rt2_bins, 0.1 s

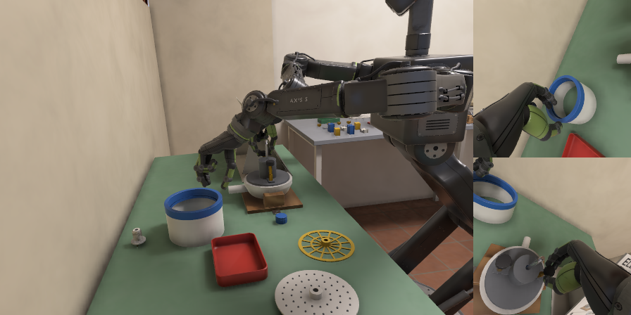R 498 20 145, 0 0 -100, 98 -18 0, 17, tips 15 30 124, 24 61 126, 6 62 125, -10 40 59, -21 39 54. L 634 287 153, 16 19 -97, -91 40 -7, 35, tips 15 -22 124, 24 -72 125, 6 -71 126, -10 -40 66, -22 -39 60. Base. Camera 535 1030 457, 5 -95 -31, -100 -3 -7

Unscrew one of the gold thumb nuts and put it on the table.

0 128 128 128 128 128 169 250 128 130 128 127 127 127 128 128 128 128 128 128 128 128 128 128 128 128 128 128 128 162 128 128 128 128 128 128 128 128 128 128 128 128 128 128 128 128 128 128
